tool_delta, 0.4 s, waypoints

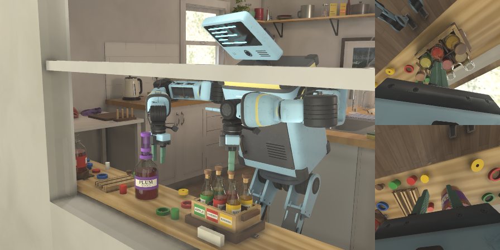R -128 458 1693, 0 100 0, 70 0 -72, 44. L 157 390 1338, -1 100 -1, -10 -1 -100, 0. Base. Camera 599, 0 18 98, 100 0 0

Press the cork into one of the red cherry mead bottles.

R498500499 L493495489501501500500 B500500500
